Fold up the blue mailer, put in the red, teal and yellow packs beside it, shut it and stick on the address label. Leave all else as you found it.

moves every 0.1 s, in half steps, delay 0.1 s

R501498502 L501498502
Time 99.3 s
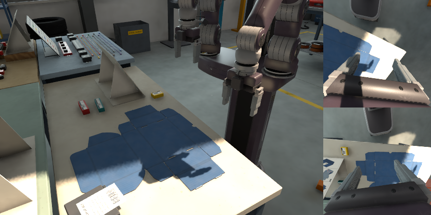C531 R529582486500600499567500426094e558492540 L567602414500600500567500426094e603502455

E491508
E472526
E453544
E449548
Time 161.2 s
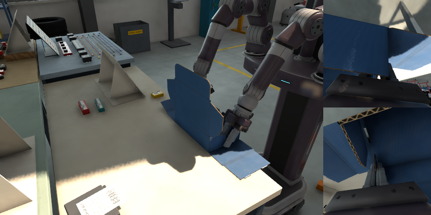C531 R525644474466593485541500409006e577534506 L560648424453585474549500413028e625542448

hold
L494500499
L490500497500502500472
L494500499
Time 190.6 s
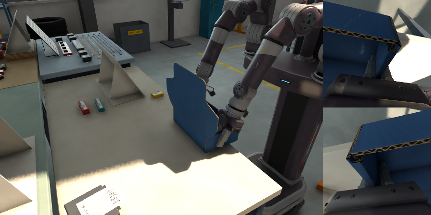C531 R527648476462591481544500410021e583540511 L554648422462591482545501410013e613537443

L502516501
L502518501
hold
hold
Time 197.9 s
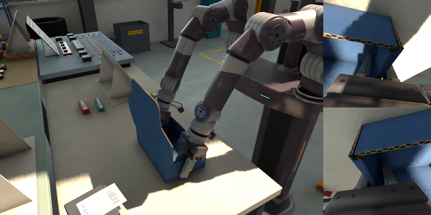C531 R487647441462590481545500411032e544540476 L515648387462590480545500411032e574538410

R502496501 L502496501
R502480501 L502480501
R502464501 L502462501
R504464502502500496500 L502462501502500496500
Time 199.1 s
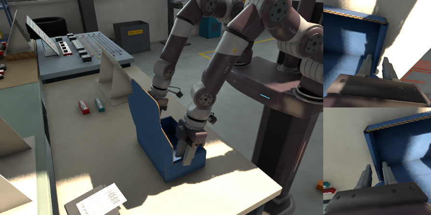C531 R489633443477597489544500410035e541526475 L517633388477596488545500411032e571523408

R513452572505500485540 L504474505
R514468601504500493519
R515480613503500495500
R512488614504502493500
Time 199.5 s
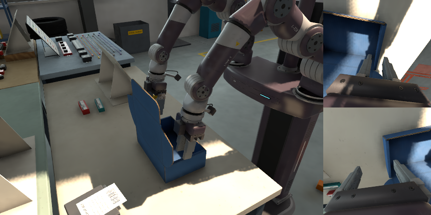C531 R492624458486599492544499410091e543518483 L518628389483598492544500410032e573520408

R513494612505502494500
R513498612505500496500
R514498615505500496500
R514498615505502494500 L502498501
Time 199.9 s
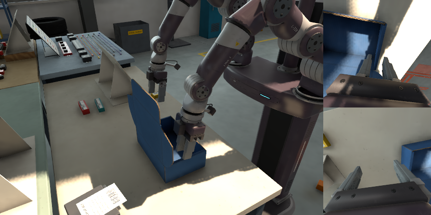C531 R494623482490599494544499410091e543513496 L518628389483598492544500410032e573521408

R514500613505502494500
R514500615505500496500
R514502615505500496500
R514506613505502494500
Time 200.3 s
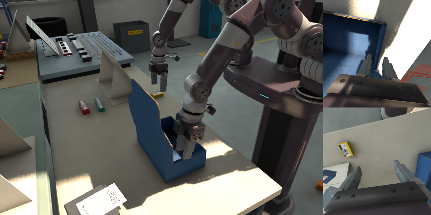C531 R497623507494600496544499410091e544511508 L517628389483598492544500410032e573521408

R513512612505502494500
R512522609505500496500
R514536606506500496500
R512532578506502496500
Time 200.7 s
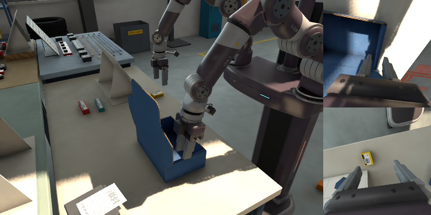C531 R499627530498600497543499410091e542514520 L517628389483598492544500410032e573521408

R506514537
R503502508
hold
hold
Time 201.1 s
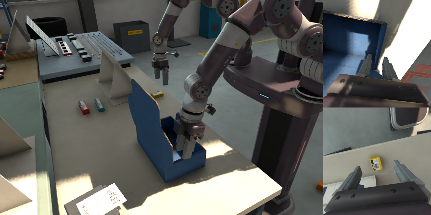C531 R500630538499600499542500409091e540517526 L517628389483598492544500410032e573521408

hold
R486522497500494500480
R472546493500490500500
R475560492
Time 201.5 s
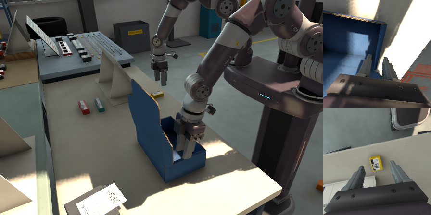C531 R498634537500600500545500411071e538519526 L518628389483598492544500410032e573521408

R485564495500496500500
R496558498
R501544498
R503524499501500503500
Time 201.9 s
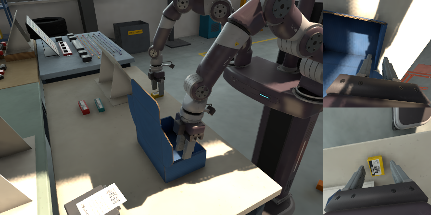C531 R495647537501600499547499412071e530529527 L517628389483598492544500410032e573521408

hold
hold
R503498499499500502463
hold
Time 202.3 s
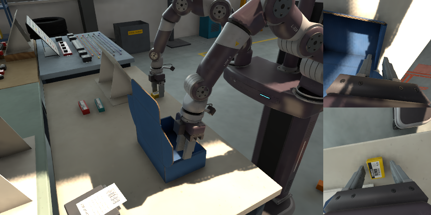C531 R494649536500600500547500412071e529532527 L517628389483598492544500410032e573521408

R503498499500500500500
hold
R503494499
R503470499500500500492
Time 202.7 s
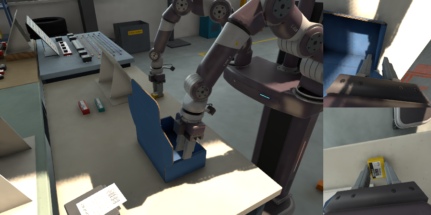C531 R495649536499600499547500412041e529532527 L517628389483598492544500410032e573521408

R502442501
R503420499
R503414499
R501442498
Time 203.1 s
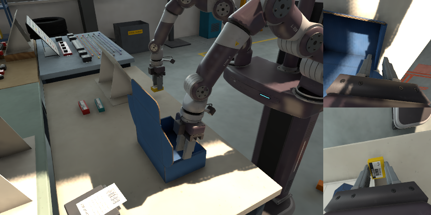C531 R495636536499600500547500412041e534524526 L517628389483598492544500410032e573521408

hold
hold
hold
hold
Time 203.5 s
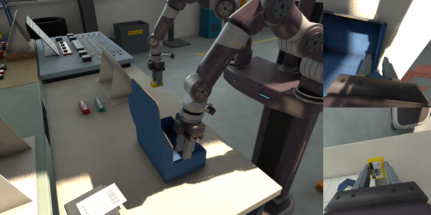C531 R494632536500600499547500412041e537520525 L517628389483598492544500410032e573521408

R504496500
R504496500
R505496498
hold
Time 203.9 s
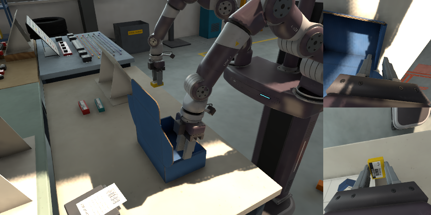C531 R495631536500600499547500412041e537520525 L517628389483598492544500410032e573521408

hold
hold
R513490457500506500500 L539480486503500495500
R524484413502512501500 L575464471505498489500
R529482394502512501500 L595468463505498489500
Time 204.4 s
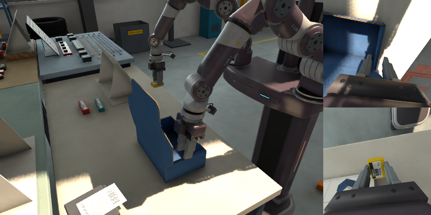C531 R496631533500600499546499411041e538518523 L520627388485599493544500410032e574519407

R529482394498512499500 L600482461505500489500
R527484397498514499500 L600490463506500488500
R528486397498514499500 L600492463505498487500
R528484396498512499500 L600490463505498487500
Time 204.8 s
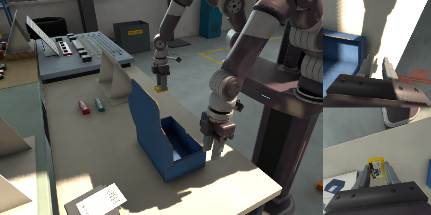C531 R501628510499600501537501407041e542514510 L541622380492600497545501411032e585511402

R528484396498512499500 L594488465504500488500
R528484396498514499500 L563492478504500493500
R529484398498514499500
R527484397498514499500 L504498500499500497500
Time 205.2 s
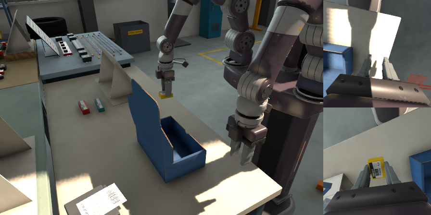C531 R507625488499600501527501404041e546511498 L558620373499600500545501411032e593507397

R526484396498514499500 L501498503499500497500
R527484395498514499500
R528484396497514501500
R527484397497514501500
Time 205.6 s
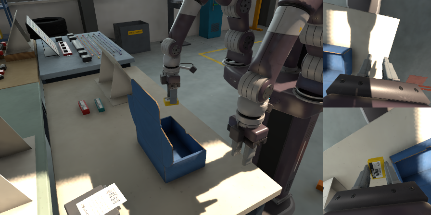C531 R512621465500600502517502402041e551511487 L559620374500600500545500411032e593507397

R527484397496514498500
R527486397496512498500
R527484395498512499500
R528484396498514499500
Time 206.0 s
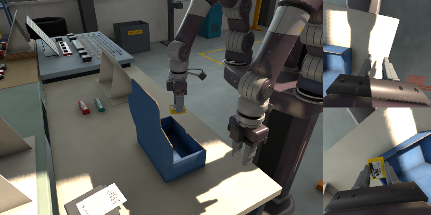C531 R518618443500600501507501400041e554512476 L559620373500600500545500411032e593507397

R527486404498514499500 L502500501
R517490439
hold
hold
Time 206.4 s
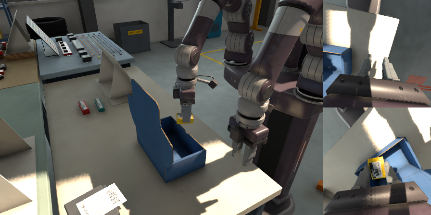C531 R523616424500600501499501400041e557516467 L559621373500600500545500411032e592507397

R501498503
B500499501
B502493507
B505483519
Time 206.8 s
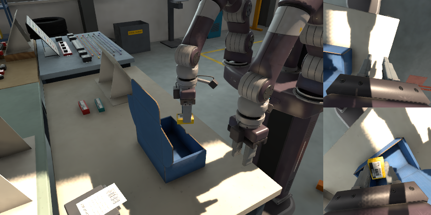C531 R523616424501600500499500400041e557516467 L559621373500600500545500411032e592507397

B509470533
L496496507 B513459546
B516450556
B518444562
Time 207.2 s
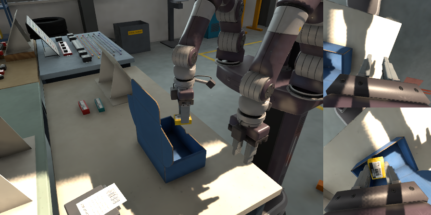C531 R520616423500600501508501400041e549516469 L560621376500600501553500415032e591507404

B519441567
B520440568
B519442565
B517447560
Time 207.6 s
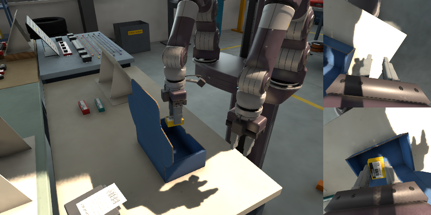C531 R512616422500600501528500404041e532516472 L561621383500600501569500428032e586507416

B515454552
B512463541
B507475528
B503488514
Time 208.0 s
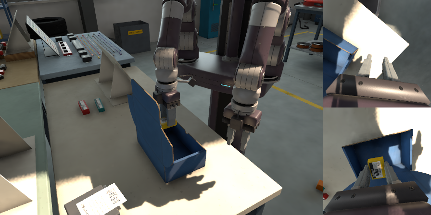C531 R506616419501600501542500409041e518516472 L560620389500600500579500439032e581507425

hold
hold
hold
hold
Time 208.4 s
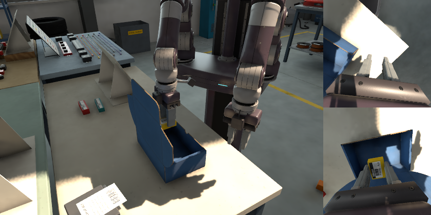C531 R506616418500600501545500411041e517516472 L561621390500600501581500441032e580507426

hold
hold
hold
R511518467
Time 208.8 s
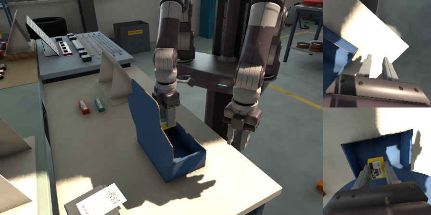C531 R506616418501600501545500410041e517516472 L561621390500600501581500441032e580507426

R519538434
R520546426498500501500
R518548433
R513560456
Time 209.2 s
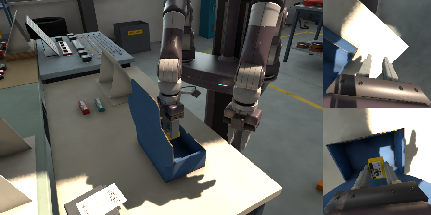C531 R509622407500600502544501410041e518526463 L561621390500600501581500441032e580507426

R507572480
R504578495
R500578500
R500566503
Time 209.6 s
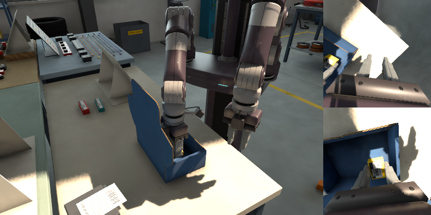C531 R511637401500600501544501410041e518539455 L561621390500600501581500441032e580507426

R500550503497498500511
R500528503
R500508503498500501500
hold
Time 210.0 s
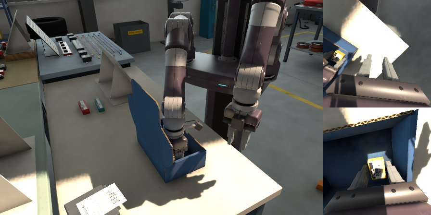C531 R511649401500600500545500411052e518546453 L561621390500600501581500441032e580507426

hold
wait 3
R497500502
R495500504
hold
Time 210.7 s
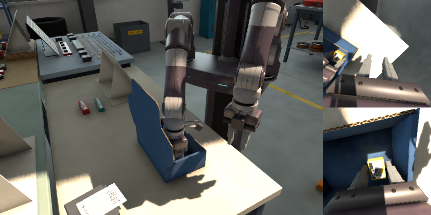C531 R510649401500600500545500411052e518546453 L561621390500600501581500441032e580507426

hold
R501450502
R500404503
R497386510500498500500
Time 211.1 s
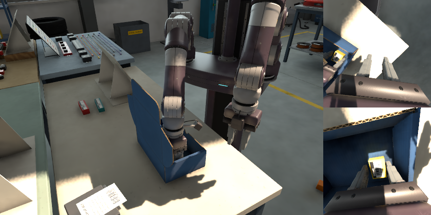C531 R510645401500600500545500411052e518543454 L561621389500600501581500441032e580507426

R493398525502494499500
R486430559502486499500
R478466592502476499531
R473484609502472499500
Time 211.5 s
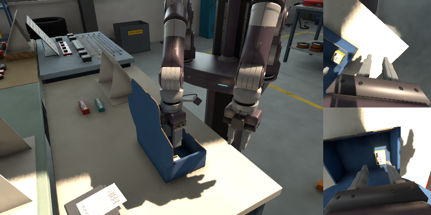C531 R509625407500600499550499413052e517527462 L561621390500600501581500441032e580507426

R472488614503470500500
R472490614503470500500
R470490611503470500500
R463488609503470500500
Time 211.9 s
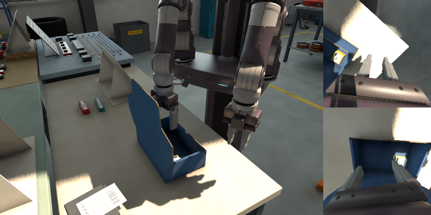C531 R503623430500600499567499426083e515515476 L561621390500600501581500441032e580507426

R455488605501470502500
R440488598501468502500
R428486587502468503500
R415486574504468505500
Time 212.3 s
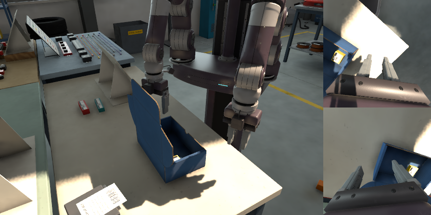C531 R493621451499600499583500444083e510507489 L561621390500600501581500441032e580507426

R407486563504470505500
R402484552502470506500
R396484548502470506500
R395484546502472506500
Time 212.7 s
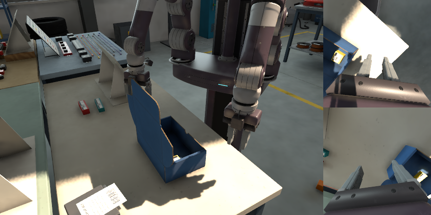C531 R473618465497600499593502464083e503505498 L561621390500600501581500441032e580507426

R394484545500472507500
R396484544501470509500
R396484544503470508500
R394486545502472506500
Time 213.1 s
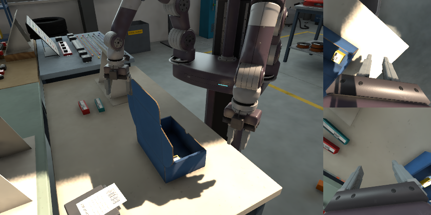C531 R451615474494600498599506485083e493507502 L561621390500600501581500441032e580507426

R398490547500472507500
R399498551501470504500
R401506555502468503500
R408520560503468500500
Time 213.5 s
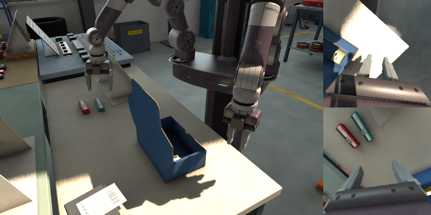C531 R428613484492600497599508507083e482511507 L561620390500600501581500441032e580507426

R415532564502470499500
R423546568503470498500
R430554571506470495500
R436558571505470494500
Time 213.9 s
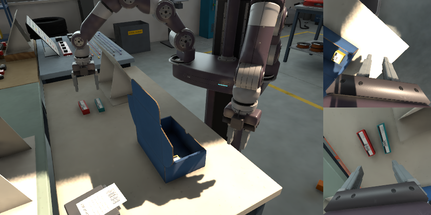C531 R410620497495600497595506530083e468523512 L561620390500600500581500441032e580507426

R442554567505472494500
R465534543503484498500
hold
R501498502
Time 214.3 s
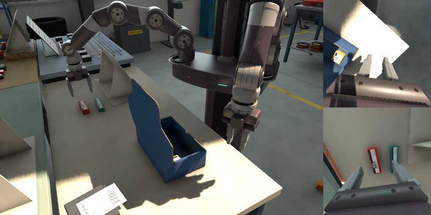C531 R398631510501600500588499547083e457538517 L560620390500600500581500441032e580507426

R503496500
hold
hold
R500524490500498500480
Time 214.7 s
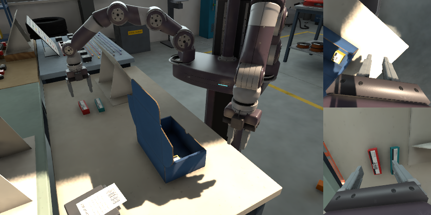C531 R398631510500600500588500547083e457538517 L561620390500600501581500441032e580507426

R499550481
R500562483500498500500
R501562492
R503554498
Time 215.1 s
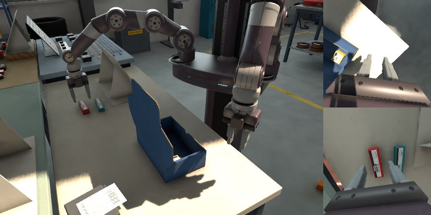C531 R397640507501600500587499548063e454544515 L560620390500600501581500441032e580507426

R504542499
R503522500
hold
R503498500
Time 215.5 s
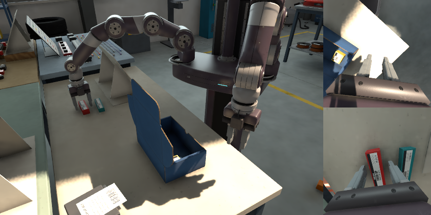C531 R397649507501600500587500549063e453551515 L560620390500600500581500441032e580507426

R503498500500500500463
hold
hold
hold
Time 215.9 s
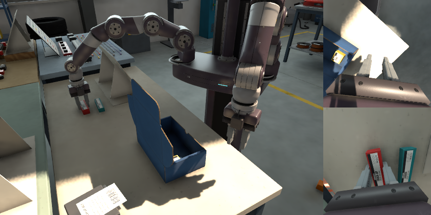C531 R397649507501600500587499549033e452551515 L561620390500600501581500441032e580507426

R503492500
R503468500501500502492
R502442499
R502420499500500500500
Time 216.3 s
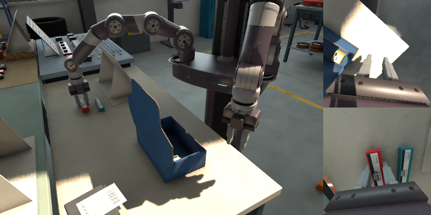C531 R397645507500600500587500549032e453549515 L560620390500600501581500441032e580507426

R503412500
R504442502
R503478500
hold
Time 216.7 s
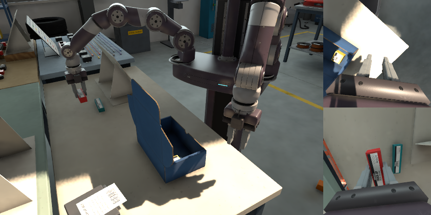C531 R397632507500600500587500549033e456539515 L561620390500600501581500441032e580507426

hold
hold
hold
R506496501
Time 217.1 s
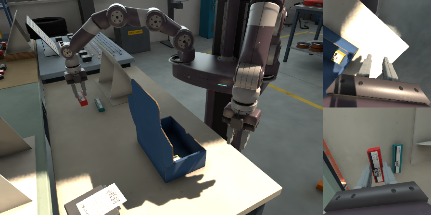C531 R397632506500600500587500549032e456539515 L560620390500600501581500441032e580507426

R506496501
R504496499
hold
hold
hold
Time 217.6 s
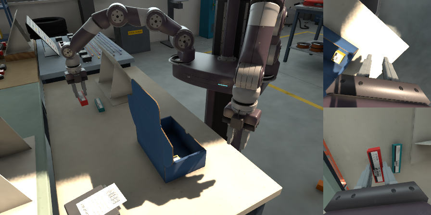C531 R398632506500600500587500549032e456539515 L560620390500600501581500441032e580507426

R527456500498512507500
R551416502495522514500
R564396503493526515500
R566396502494528512500
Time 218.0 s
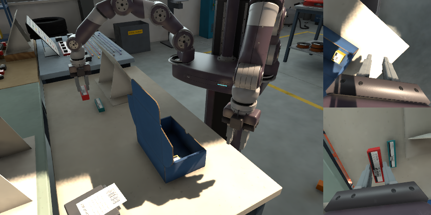C531 R404621506493600498592507539032e463528516 L560620390500600501581500441032e580507426

R564402500494528512500
R568408495495528511500
R577416484494530509500
R587428474494530505500
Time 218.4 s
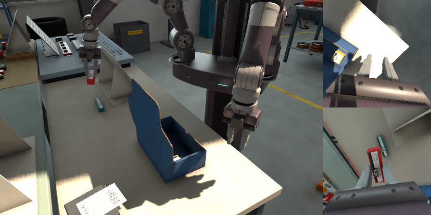C531 R418601505482598496597519518032e483508518 L560620390500600501581500441032e580507426

R593446462494530499500
R597462449495530496500
R596480442495528494500
R597492437493528490500
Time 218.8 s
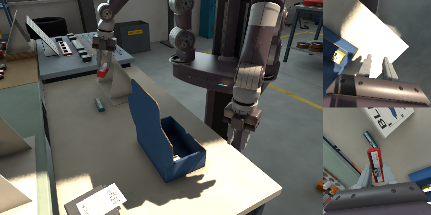C531 R438591496480598497598520495032e503498518 L561620390500600501581500441032e580507426

R598496434493528490500
R598498434495526489500
R598498434495526489500e529486492 Le498500501
R598498434492526489500e524486492
